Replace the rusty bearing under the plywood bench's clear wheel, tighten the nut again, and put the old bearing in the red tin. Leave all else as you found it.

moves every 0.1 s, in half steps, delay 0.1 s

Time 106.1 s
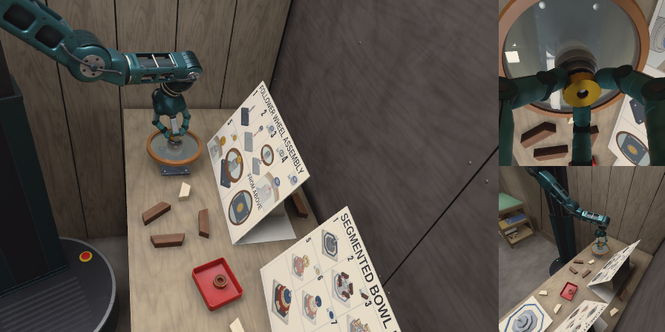C542 R471693480519598490589478459029t500477652i520511652m480511652e423617441

R503498501504620498500m521486487
R502498499504620498500m521486487
R502498499504620498500m521486487
R504498498502620499500m521486488
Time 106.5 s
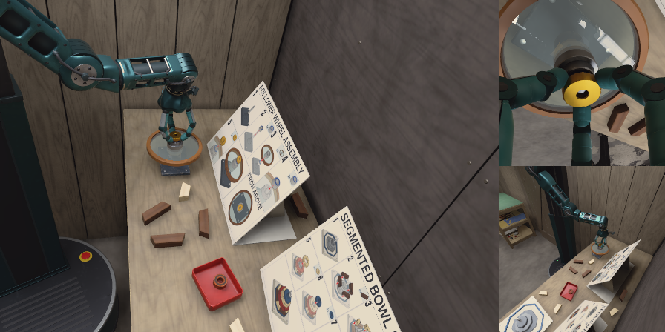C542 R471693480505598478524478406029t500476652i520511652m480511651e419621438

R504498498501620497500m521486488
R502498499503594496500m521486487
R502498499503546496500m521486488
Rm521486488
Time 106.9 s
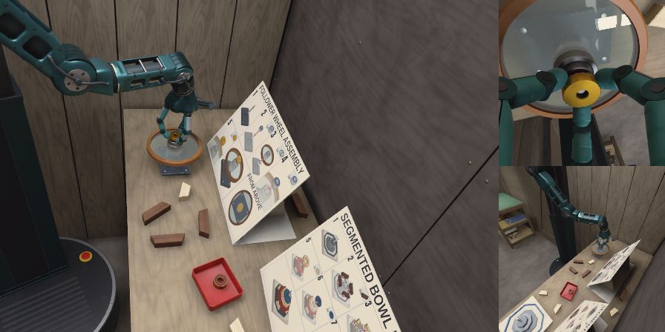C542 R471693480489598481454478414029t500476652i519511652m480511651e416623437

Rm521486488
R500498500501500497500m521486488
Rm521486488
Rm521486488
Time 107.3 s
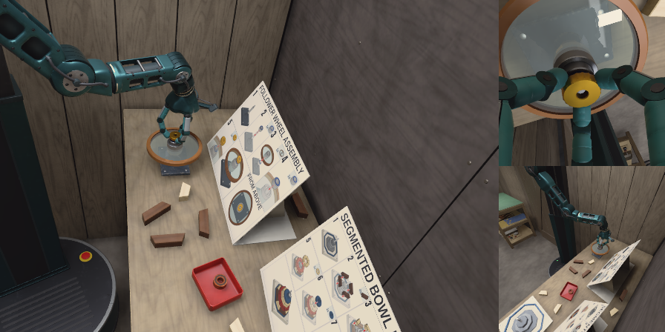C542 R471693480489598481452478415029t500476652i519511652m480511651e416623437

Rt500510497i489493495m511492495
R500496500t500501500i499500500m501500500
Rt500499500i501500500m499500500
Rt500499500i501501500m499501500
R500500500502474499500t500499499i501501499m499501499
